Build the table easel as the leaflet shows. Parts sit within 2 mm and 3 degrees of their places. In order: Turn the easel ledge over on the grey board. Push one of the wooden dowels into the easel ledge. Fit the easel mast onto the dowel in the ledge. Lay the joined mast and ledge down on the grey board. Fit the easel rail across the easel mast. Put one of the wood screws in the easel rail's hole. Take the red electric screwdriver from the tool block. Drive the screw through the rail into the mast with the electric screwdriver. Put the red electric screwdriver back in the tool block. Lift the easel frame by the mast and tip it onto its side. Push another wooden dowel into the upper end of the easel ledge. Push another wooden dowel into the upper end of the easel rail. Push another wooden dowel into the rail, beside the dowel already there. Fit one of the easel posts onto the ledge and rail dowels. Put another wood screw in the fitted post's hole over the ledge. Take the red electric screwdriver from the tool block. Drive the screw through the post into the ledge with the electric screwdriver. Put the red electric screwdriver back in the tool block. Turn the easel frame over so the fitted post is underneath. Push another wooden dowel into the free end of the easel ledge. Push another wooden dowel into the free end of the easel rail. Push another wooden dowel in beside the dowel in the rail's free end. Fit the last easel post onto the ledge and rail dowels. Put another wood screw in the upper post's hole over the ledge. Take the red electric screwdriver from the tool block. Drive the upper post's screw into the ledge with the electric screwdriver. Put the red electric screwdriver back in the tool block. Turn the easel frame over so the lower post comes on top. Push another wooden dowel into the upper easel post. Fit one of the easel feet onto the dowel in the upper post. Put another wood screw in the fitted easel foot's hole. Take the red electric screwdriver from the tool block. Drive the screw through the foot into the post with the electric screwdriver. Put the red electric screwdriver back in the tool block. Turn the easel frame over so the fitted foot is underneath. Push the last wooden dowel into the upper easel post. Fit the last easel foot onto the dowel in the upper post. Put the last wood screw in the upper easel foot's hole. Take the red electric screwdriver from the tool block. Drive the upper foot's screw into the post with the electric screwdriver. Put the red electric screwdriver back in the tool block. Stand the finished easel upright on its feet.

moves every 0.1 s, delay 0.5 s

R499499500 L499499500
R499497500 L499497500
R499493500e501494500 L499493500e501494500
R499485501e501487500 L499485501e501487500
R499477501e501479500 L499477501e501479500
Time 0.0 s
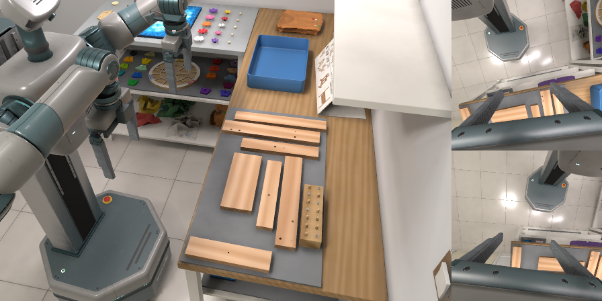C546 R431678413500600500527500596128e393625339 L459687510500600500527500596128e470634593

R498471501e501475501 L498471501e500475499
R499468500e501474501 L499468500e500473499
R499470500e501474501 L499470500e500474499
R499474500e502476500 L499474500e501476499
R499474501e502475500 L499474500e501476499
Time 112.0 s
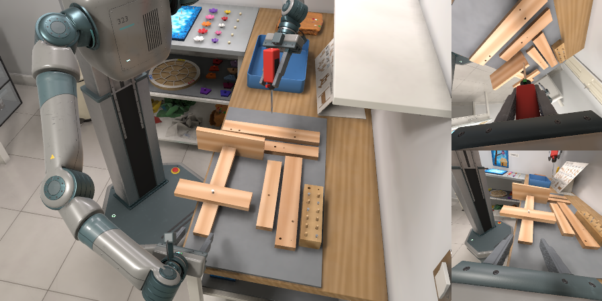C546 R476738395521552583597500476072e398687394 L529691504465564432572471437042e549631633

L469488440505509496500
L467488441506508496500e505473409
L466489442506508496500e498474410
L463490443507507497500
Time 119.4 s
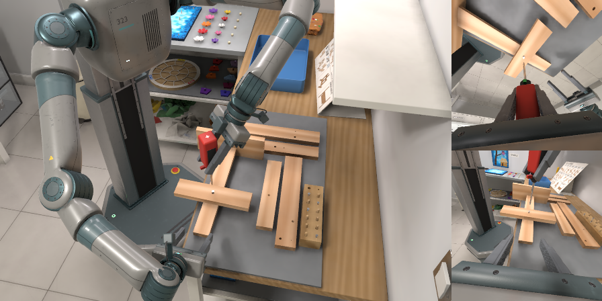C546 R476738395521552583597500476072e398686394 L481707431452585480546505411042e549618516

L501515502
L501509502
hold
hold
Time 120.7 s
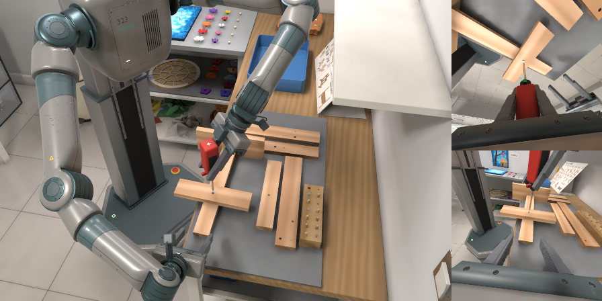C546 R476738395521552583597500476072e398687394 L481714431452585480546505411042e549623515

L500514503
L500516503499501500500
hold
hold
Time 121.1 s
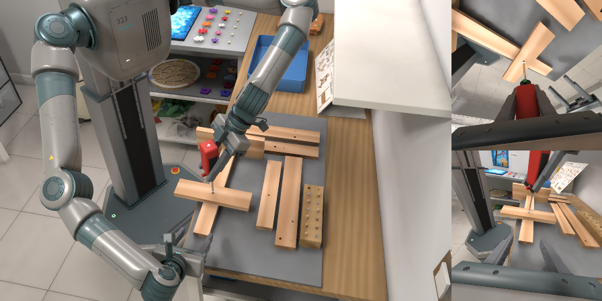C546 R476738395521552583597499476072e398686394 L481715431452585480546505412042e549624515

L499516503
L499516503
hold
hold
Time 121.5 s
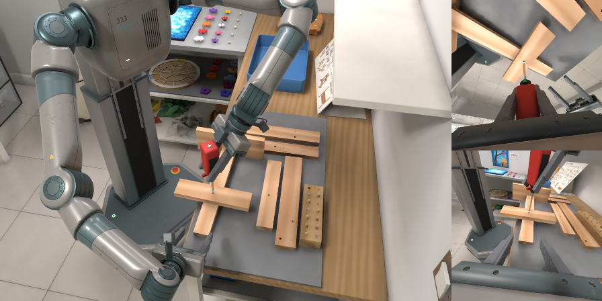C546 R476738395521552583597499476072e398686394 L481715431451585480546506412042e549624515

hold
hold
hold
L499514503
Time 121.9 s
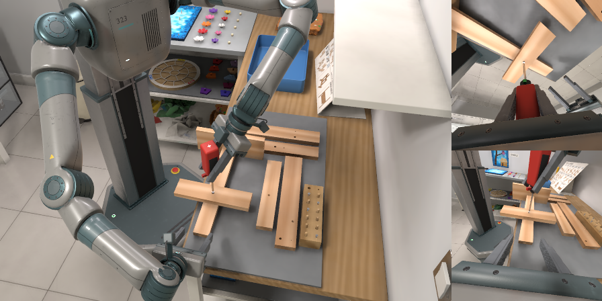C546 R476738395521552583597499476072e398686394 L481715431451585480546506412042e549625515

L499515503
L499515503
L499516503
hold
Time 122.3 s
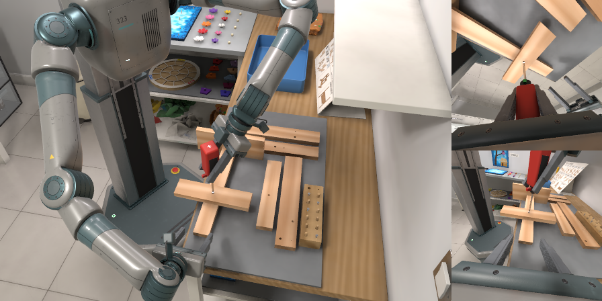C546 R476738395521552583597499476072e398686394 L481716431451585480547506412042e549625515

L499516503
hold
L499516503
hold
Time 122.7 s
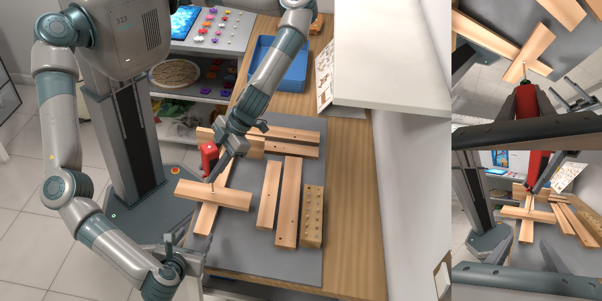C546 R476738395521552583597499476072e398686394 L481716431451585480547506412042e549625514

L499516503
hold
L499516503
hold
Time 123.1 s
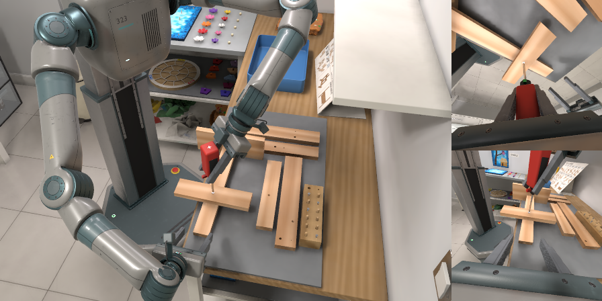C546 R476738395521552583597499476072e398686394 L481717431451585480547506412042e549625514

L499516503
L499516504
L499516504
L499517504
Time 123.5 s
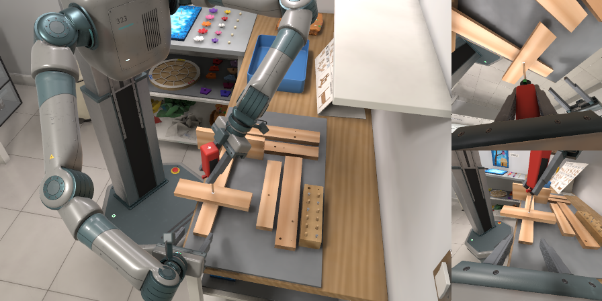C546 R476738395521552583597499476072e398686394 L481717431451585480547506412042e549626514

hold
hold
hold
hold
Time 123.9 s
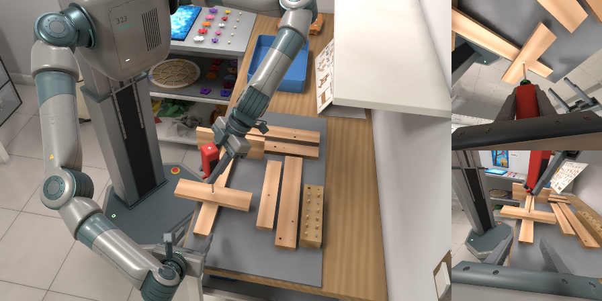C546 R476738395521552583597499476072e398686394 L481717431451585479548506412042e549625514

hold
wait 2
R503498514497492494500 L499495502500501500500
R505496528495484489500 L501474502499499500500
R506494539492476483500 L510456509496494501500
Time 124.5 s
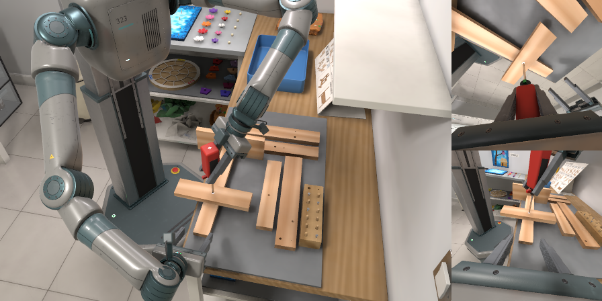C546 R476738395521552583597499476072e398686394 L481717431451585479547506412042e549626514

R505492542491472481500 L521445520491488502500
R504493541490470480500 L531453536489486503500
R505495538490469481500e519493500 L537465545490485504500
R506497534490468482500e521488498 L541476550492486504500
R506498530490468482500e521484496 L541483551493487504500
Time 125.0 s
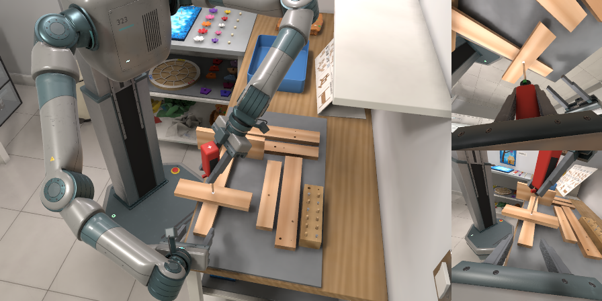C546 R477737401514554583599488491072e398688394 L482712431451584478549505413042e550621517

R505498529491468482500e521485497 L540486553493488504500
R504497528491468483500e521487499 L538487555494488504500
R504497528491467483500e522483497 L537488557495488504500
R505497528491467484500e523485499 L536490558495488504500
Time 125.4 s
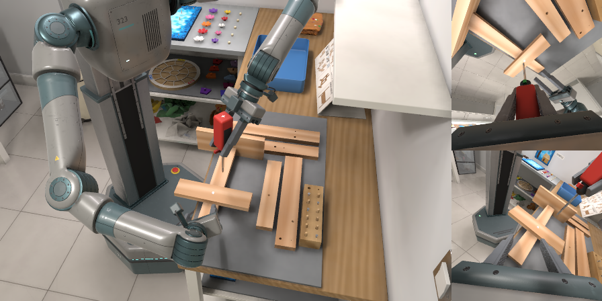C546 R479735415498562578590467529072e402687395 L494698445454579459564497423042e559609542

R505497526491467484500e523487501 L535492559496489504500
R506496526492467484500 L535493559496489504500
R506496525492467484500e522488503 L534493559497489504500
R506495525493466484500e523483501 L533493559497488504500
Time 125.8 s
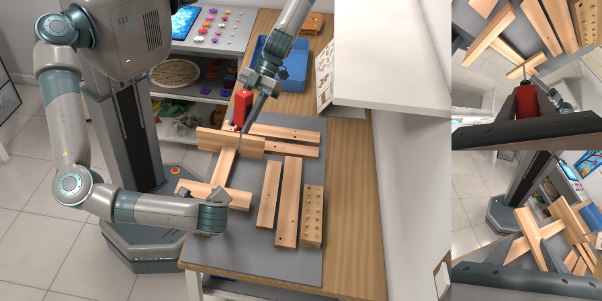C546 R480735424483572567563456564072e408682394 L508693463458573446575494434042e564609572

R506494525493466485500e523483501 L531494560497489504500e468539589
R507494525493466485500 L531495561497489504500
R507493525493466485500 L531495562498489505500
R507493525494466485500 L531495562498488505500
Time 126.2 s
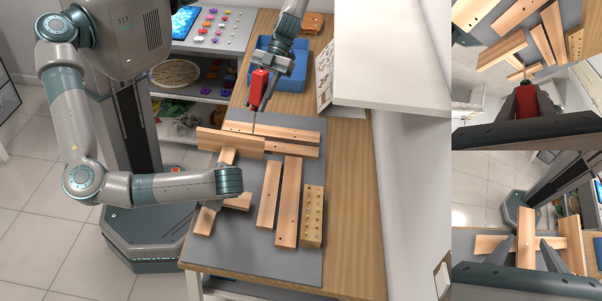C546 R483734434475582550523455586072e415678394 L520691484462567437583495445042e561617605

R508491526495466485500 L530496562499488505500
R508492526495466485500 L529497562499489504500
R509491526496466485500 L530497562499489504500
R509492526496466485500 L530497563500489505500e448527539
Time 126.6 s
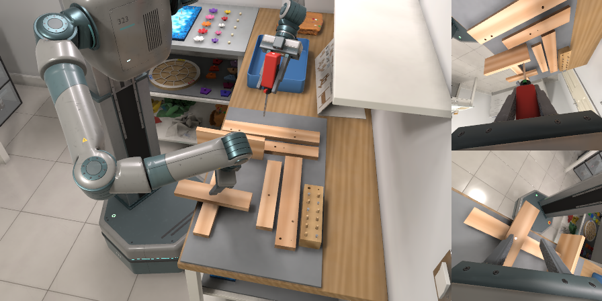C546 R485732442473591532479462590072e422673395 L531689505468563429590497457042e547630636

R509494526497466485500 L530497563500488505500e449527533
R508497525497466485500 L529497563500488505500
R508503522498467485500 L529499564500488505500
R506510518499470486500 L529499564501488505500e460515519
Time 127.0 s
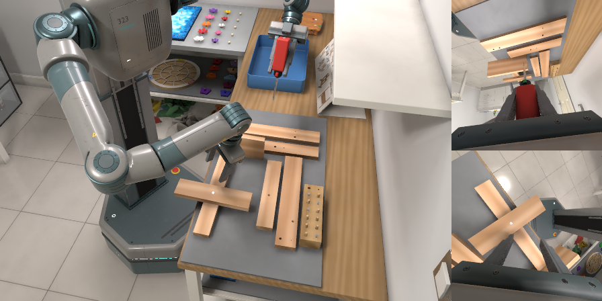C546 R489729451481597516438475574072e428671397 L542688526475560424596502470042e527641657

R504519512500478490500 L530499564501487505500e465512515
R501525507500488494500 L530499564502487505500e471510511
R500520503 L530499564502487505500e476504509
R499510501 L531500564502487505500e480503507
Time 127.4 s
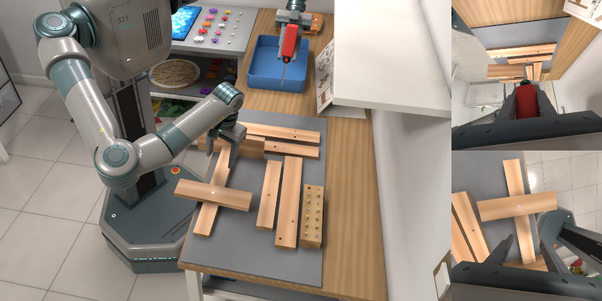C546 R492728460494600507410491543072e432670400 L552688548483558420599508485042e509650668

L531500564502487504500e484499506
R498500500 L532501564503486504500e489499504
L533501564504486504500e494495503
L534501564504486504500e498493502
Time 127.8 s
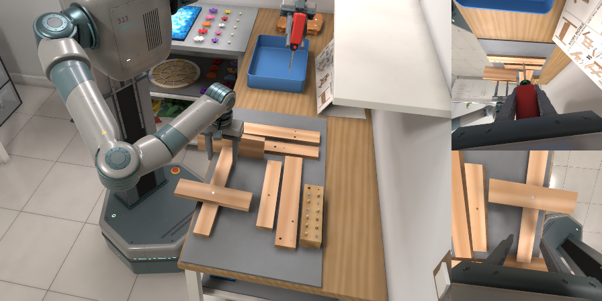C546 R493736464501600506403500525072e431674400 L562688571492558419599514500042e496654672

L535502563504485504500e503491501
L536503563505485504500e508492499
L538504562505484504500e512490498
L539504561506484504500e517490496
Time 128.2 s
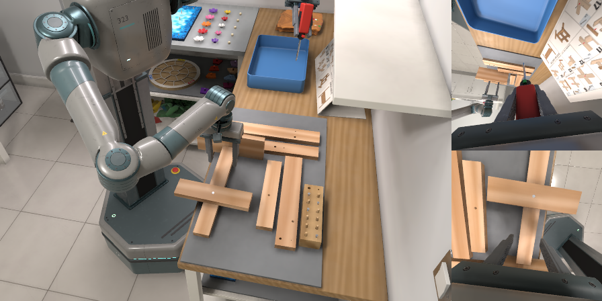C546 R493736464502600506403500525072e431674400 L573689593502559420597519517042e491654674

L541504560506483503500e521489495
L543505559507483503500e524488493
L545506558507482503500e529487491
L547506556508482502500e532486489
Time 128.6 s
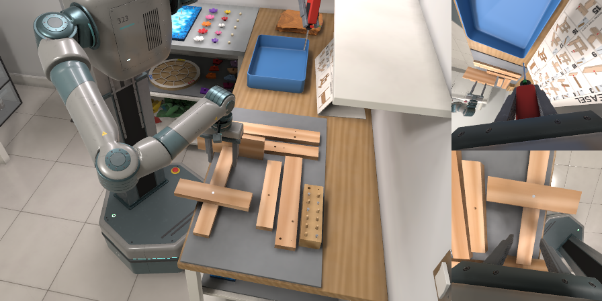C546 R493736464502600506403500525072e431674400 L585691615513563424591523534042e491652674

L550507554509481502500e535485486
L552508552509481501500e539487482
L555509549510480501500e544485478
L556510547511479500500e546486475
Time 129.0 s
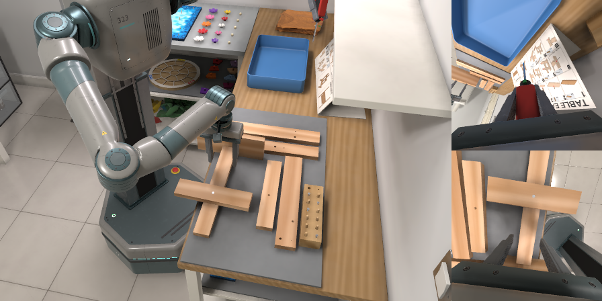C546 R493736464502600506403500525072e431674400 L599694636524569432581524553042e498648673

L557511543512478499500e547488472
L555510538512478498500
L550509532512479498500
L542509526512480498500
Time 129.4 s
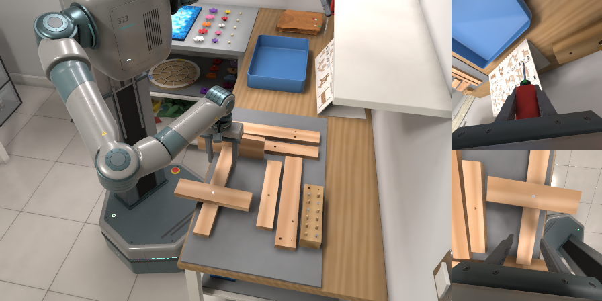C546 R493736464502600506403500525072e431674400 L616698654536576445567521572042e510644668

L531508517510484497500
L519507510508488497500
L509504503504493498500
hold
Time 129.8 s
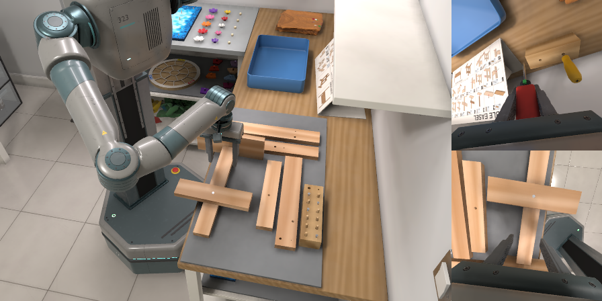C546 R493736464502600506403500525072e430674400 L635704669547581466546511588042e525640659

L499497498
hold
hold
hold
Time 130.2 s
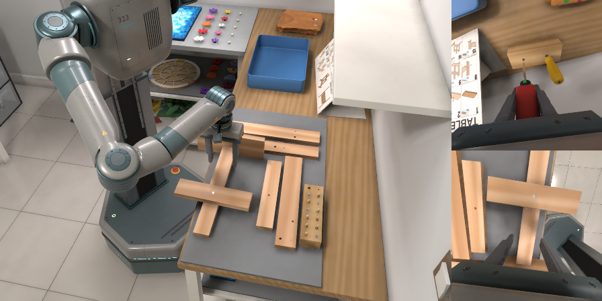C546 R493736464502600506403500525072e430674400 L644708674553583482532501595042e529638655

hold
hold
hold
R498499499 L496496498
R497500498 L495495496
